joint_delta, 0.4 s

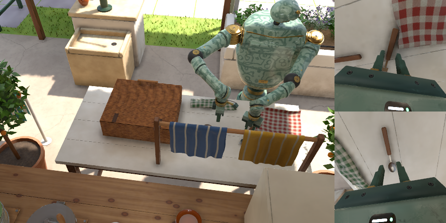R joints 89 48 -93 90 -124 98 104, 514 -284 110, 0 1 -100, 100 -3 0, 34. L joints 71 -19 -68 35 86 -105 -123, 523 -89 36, -1 -1 -100, 44 90 -1, 31. Torso joints 359. Base. Camera 1769 -405 1474, -67 -10 -73, -14 99 0

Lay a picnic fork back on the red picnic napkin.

L502452494380464584413500 B500500500
